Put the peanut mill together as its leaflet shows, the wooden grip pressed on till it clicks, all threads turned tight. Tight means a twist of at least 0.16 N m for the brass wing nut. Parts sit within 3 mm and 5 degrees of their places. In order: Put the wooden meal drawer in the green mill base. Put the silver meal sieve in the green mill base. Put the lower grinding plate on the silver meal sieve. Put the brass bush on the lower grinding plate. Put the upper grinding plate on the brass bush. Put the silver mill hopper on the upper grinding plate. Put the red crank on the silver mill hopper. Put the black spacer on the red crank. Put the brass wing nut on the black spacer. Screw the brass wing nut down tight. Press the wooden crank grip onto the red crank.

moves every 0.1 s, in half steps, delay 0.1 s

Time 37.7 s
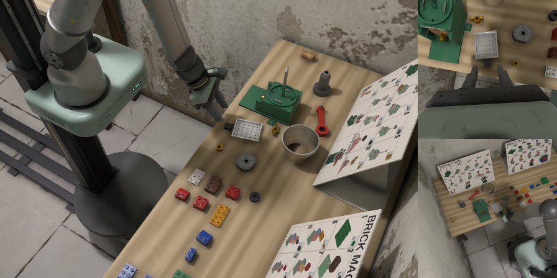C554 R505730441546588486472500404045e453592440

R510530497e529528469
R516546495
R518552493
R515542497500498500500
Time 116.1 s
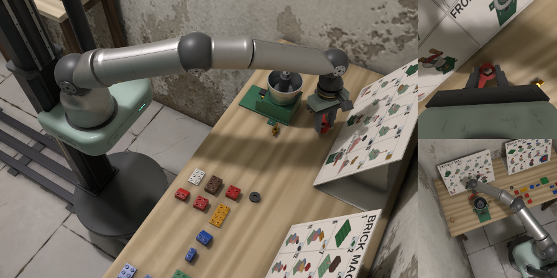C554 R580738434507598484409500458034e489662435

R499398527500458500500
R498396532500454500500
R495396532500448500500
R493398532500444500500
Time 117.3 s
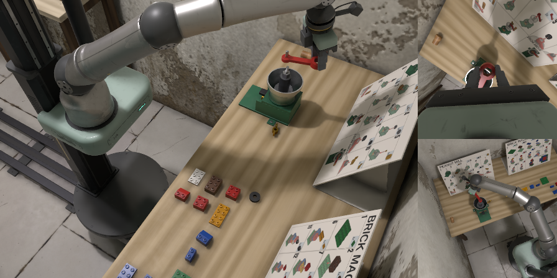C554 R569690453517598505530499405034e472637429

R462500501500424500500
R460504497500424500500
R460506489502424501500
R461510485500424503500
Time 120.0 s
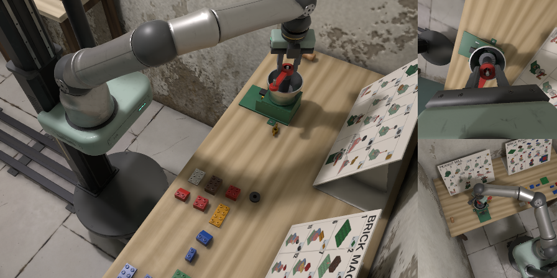C554 R551702459501600505600500497034e469639417

hold
R499504494503500500500
R499504494507500501500
R501502496510500500500
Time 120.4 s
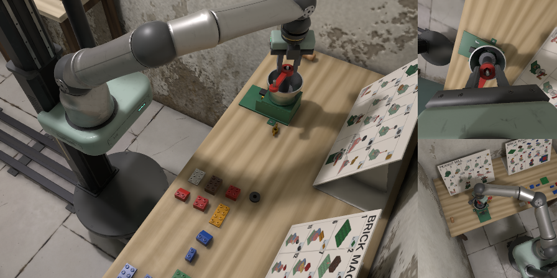C554 R551702458501600507600499497034e468639416

R500500497513500500500
R500500497513500500500
R500500497508500499500
R500500500
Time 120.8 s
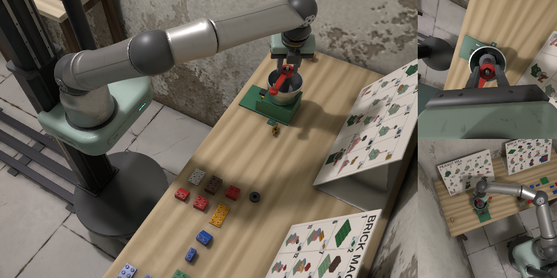C554 R551703458501599516600499497034e467641412

R500502500
R500504500
hold
hold
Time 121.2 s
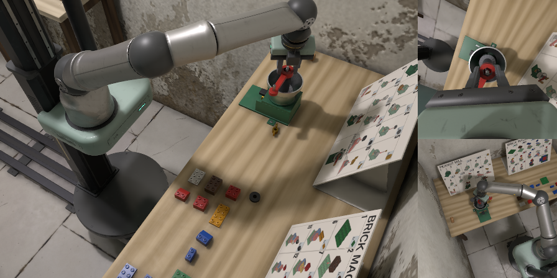C554 R551703458501598517600499497034e467642411

hold
R501506498
R501512498
R501512498
R500508497500498500513
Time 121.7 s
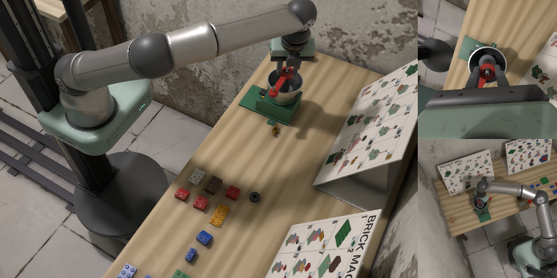C554 R551705458501598517600499497034e468642411

R500504497
R500502500
hold
R500498500
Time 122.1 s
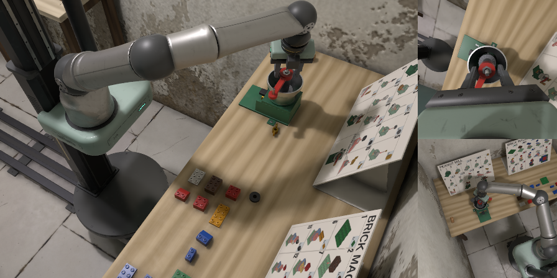C554 R551706458501598517600499498047e468643410

R501482496500502500500
R497464490502504501500
R488452473507516501500e472474491
R481452452511530499500
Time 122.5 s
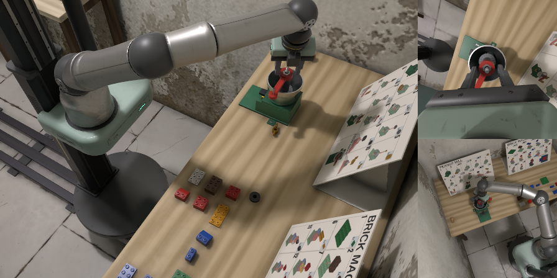C554 R551702457501598518600500497047e467641411

R473462434515542497500e433478443
R467478421519548495500e421490426
R462496412519548495500e414502418
R462510412518544493503e413510423
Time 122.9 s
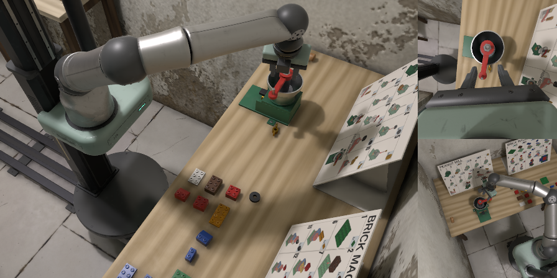C554 R545694443510596527594499467047e453636399

R465522412515540491500e415506437
R463526413512536491500e416500452
R463530413512534491500
R465534412512534491500e421514459
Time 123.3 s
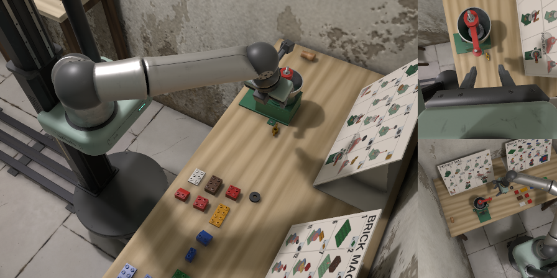C554 R537698423526591533579499439050e433637385

R466536413510536490500e423516463
R467540416509536489503
R467544416507536488500
R468550417507538488500
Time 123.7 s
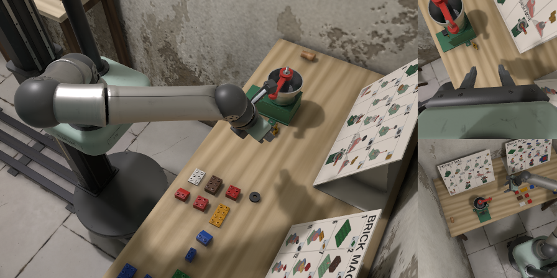C554 R529706404542586530559499420053e416640377

R472558422507540488500
R474562429507540485500
R478562437504536485500
R480556447503532487500
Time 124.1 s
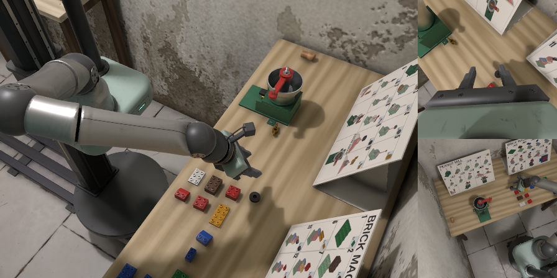C554 R522719386558579520533500405053e403641375

R490544467502522491500
R498532483501512496500
R505520494
R506510499
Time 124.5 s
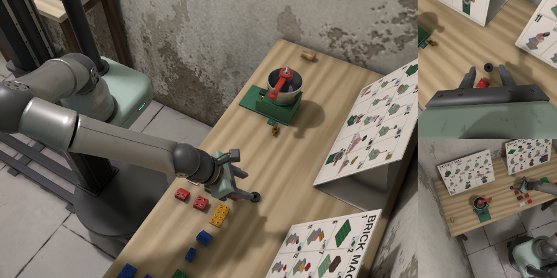C554 R520729378567574510516500401053e402640375

R503504500
hold
hold
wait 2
R506514502
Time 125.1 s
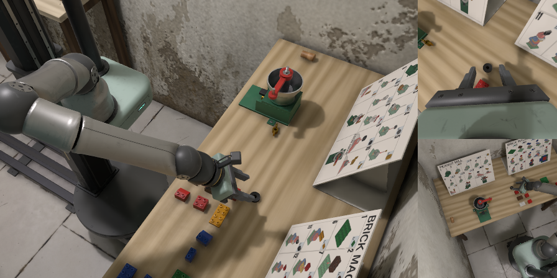C554 R521730378566574510515500401053e404641375

R515528504
R524542506
R525548504
R520540503
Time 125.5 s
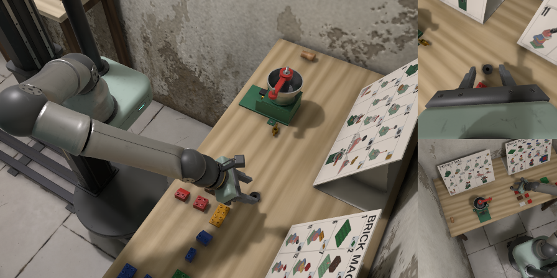C554 R524736379566574510515500401053e409642374

R513528503
R507516501
R504508501
R503502500
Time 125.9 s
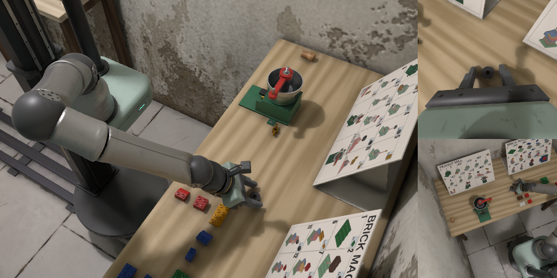C554 R527743379566574510515500401053e416645374

hold
R500500500
hold
R500500500500500500460
R500500500500500500460
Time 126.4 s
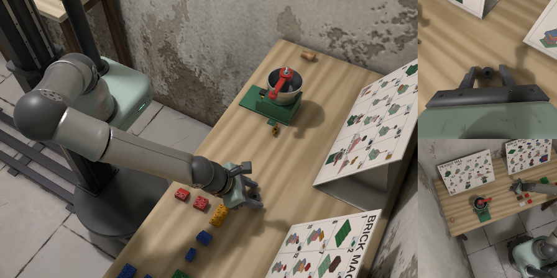C554 R527743379566574510515500401053e416645374

R500500500500500500461
hold
R500498500
R500482503
R501462506
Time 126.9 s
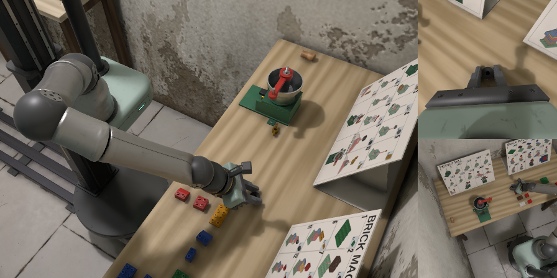C554 R527743379566574510515500401028e416645374

R506438522500496500500e485472519
R511422541500492500500e484466523
R514416557500490500500
R518420562500490500500
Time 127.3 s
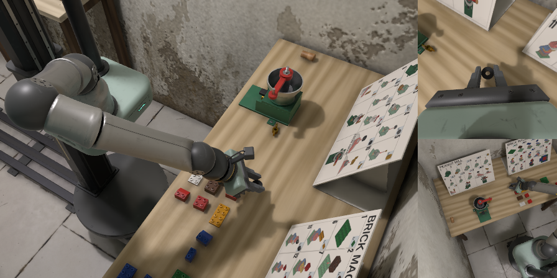C554 R529730384566574512518499402028e413639378

R522426570500490500500
R524430577500490500500
R524436580500490500500
R525442582502490501500
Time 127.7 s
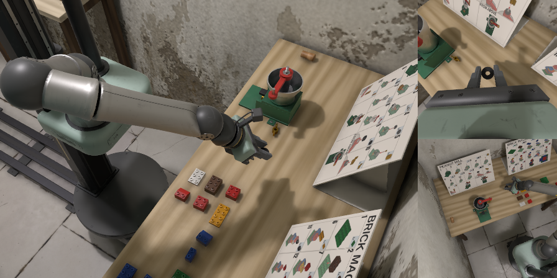C554 R533713400565574516526499403028e413632384

R525446585500490500500
R525448588501492498500e523482526
R526452591501490498500e526484525
R526456591500490500500e532482530
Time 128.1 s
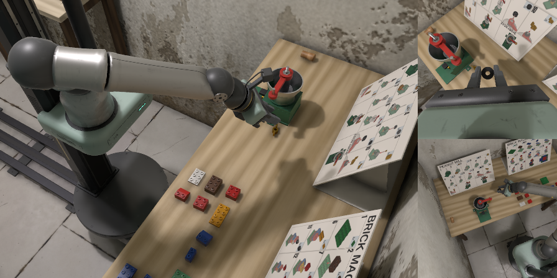C554 R539701419563574521532499405028e418626390

R528462595500488500500e538484532
R528470595500488500500e541488532
R526484594500488500500e545494530
R524494587501488498500e546498526
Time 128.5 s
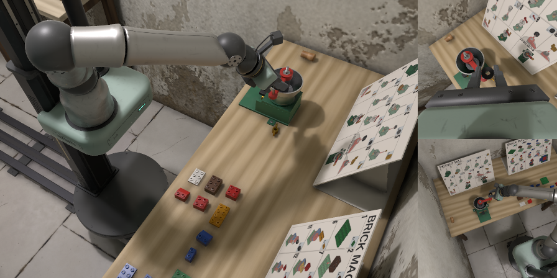C554 R544692440561574527540499409028e426623398

R518502565501490498500
R512506540500492500500
R506506522
R501504511
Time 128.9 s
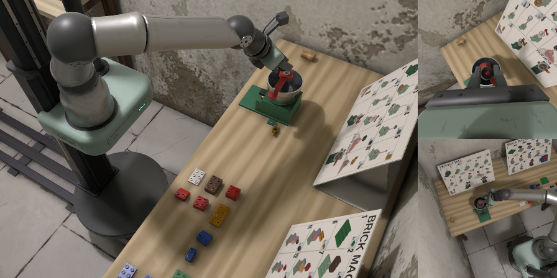C554 R549692455559574532548499412028e434623402

hold
R502500501
hold
hold
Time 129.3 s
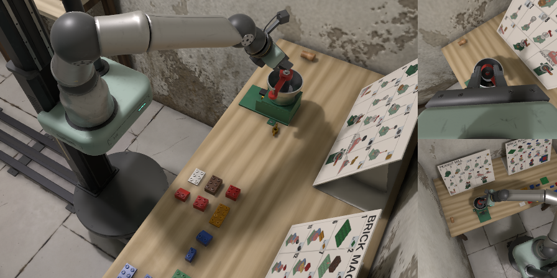C554 R549693456559574532548500412028e435623402

hold
R511504506
R521510512
R518520509
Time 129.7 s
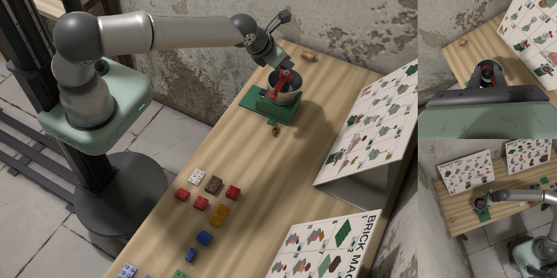C554 R551693457559574532548500412028e436623403

R508526503
R502528501
R500526500
R500518500
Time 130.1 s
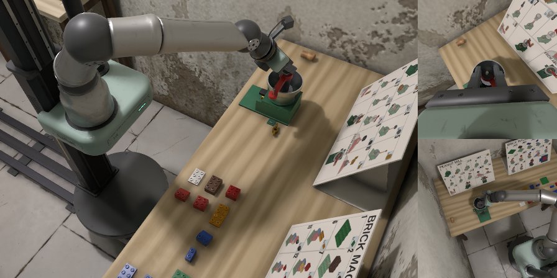C554 R552699458559574532548500412028e440624404

R499510502
R500508500
hold
hold
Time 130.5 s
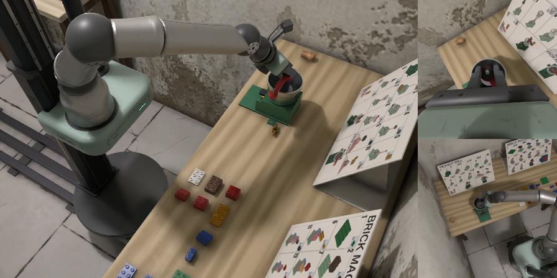C554 R552701458559574532548500412028e441625404

hold
R498500499500500500516
hold
hold
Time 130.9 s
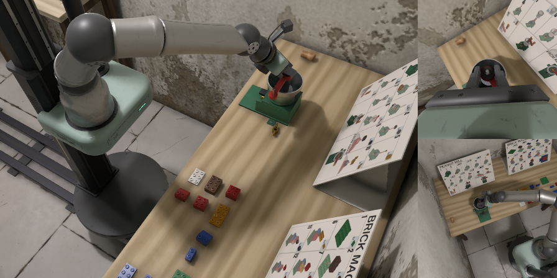C554 R552701458559574532548500412044e441625404

hold
R494492498
R482480491500498500500
R455478486499494502500
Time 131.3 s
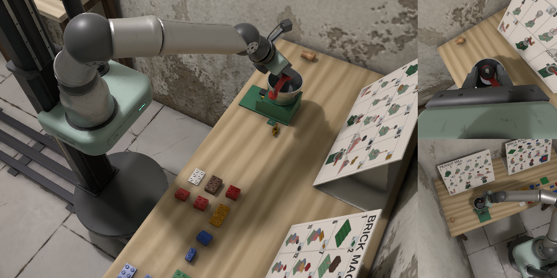C554 R551700458559574532548499412044e440625404

R425488482498490503500
R404502484496484505500
R397518483498478506500e428516446
R402534472497472508497e440542431
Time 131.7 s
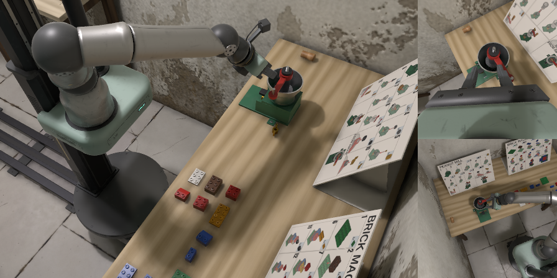C554 R534698454554576536556499417044e427624397

R418548456493462509500e461574414
R451560442490456513500
R495568435489454511500
R535568441490458510500
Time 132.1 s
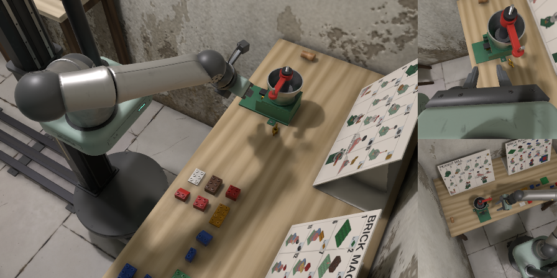C554 R520709443537582544578499437041e418638380

R566562455492466507500
R581554467492474504500
R585548475492478504500
R573540484493484502500
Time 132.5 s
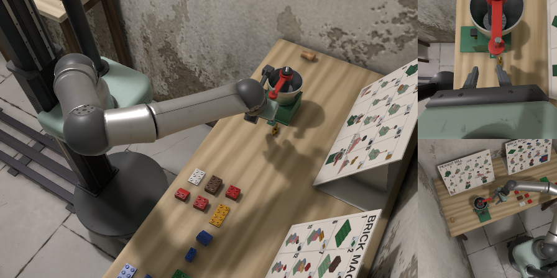C554 R534722434521586546591500458041e436657373

R549532492497492500500
R526522500498498499500
R512514501
R503508502
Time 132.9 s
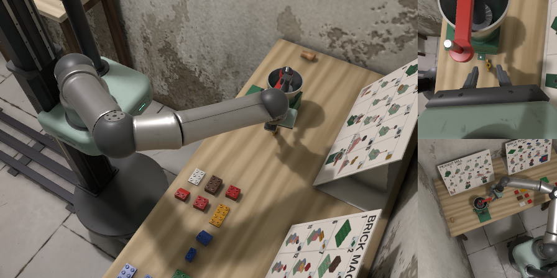C554 R544729433518587545593500464041e448665376

R500502500500500500500
R500500500
hold
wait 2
R502514504
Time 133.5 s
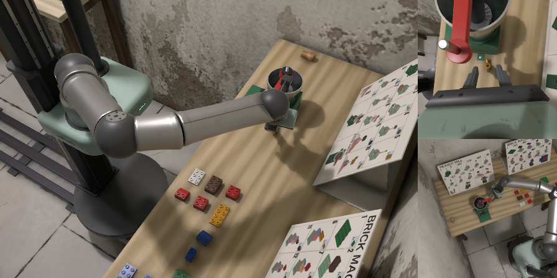C554 R544730433518587545593500464041e449665376

R504530511
R506544515500498500500
R507552518
R506544515
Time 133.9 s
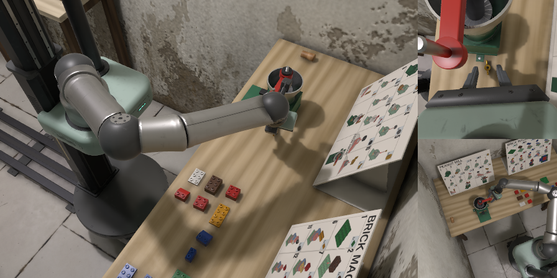C554 R544735435517587545594500465041e451668376

R503528510
R501516506
R500510503
hold
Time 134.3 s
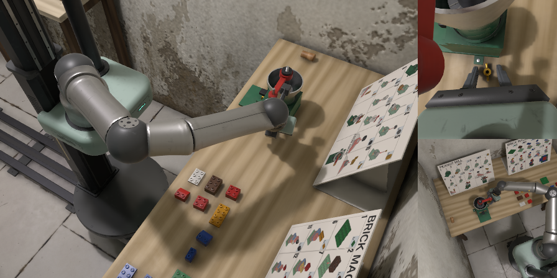C554 R545743437517587546594500465041e453672377

hold
hold
R500500500500500500460
hold
hold
